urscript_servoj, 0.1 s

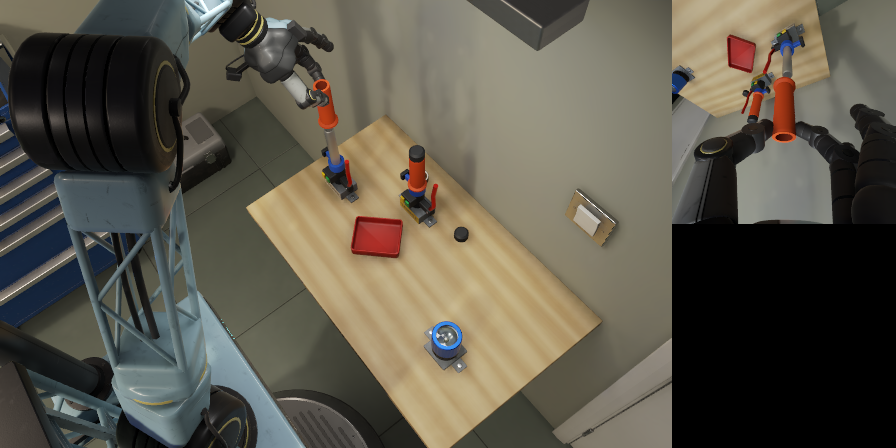R joints -25 20 28 106 -44 60 16, 578 380 1208, 41 -24 -88, 51 86 1, 24, tips 0 -25 175, 30 95 176, 0 23 177, -30 95 176. Torso joints 574. Camera 239 -302 2019, 20 45 -87, 79 -60 -13
servoj([-0.4382, 0.3438, 0.4822, 1.8556, -0.7690, 1.0410, 0.2793])
rq_move(214)
set_thumb([0.000, -0.025, 0.175])
set_index([0.030, 0.095, 0.176])
set_middle([0.000, 0.023, 0.177])
set_ring([-0.030, 0.095, 0.176])
set_torso([0.574])

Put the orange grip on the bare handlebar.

servoj([-0.4506, 0.3607, 0.4790, 1.8619, -0.7819, 1.0252, 0.3040])
rq_move(239)
set_thumb([0.000, 0.000, 0.165])
set_middle([0.000, -0.014, 0.159])
